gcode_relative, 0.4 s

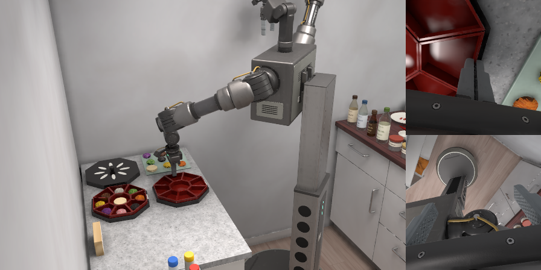R 230 -275 1538, 1 0 -100, 0 -100 0, 110. L 525 210 896, 0 0 -100, 72 -69 0, 2. Base. Camera -502 1705 1936, 45 -79 -42, -88 -48 -3

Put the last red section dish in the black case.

T2 G91 G1 X-0.3 Y-0.5 Z0.0 A0.0 B0.0 C0.0 S14.8
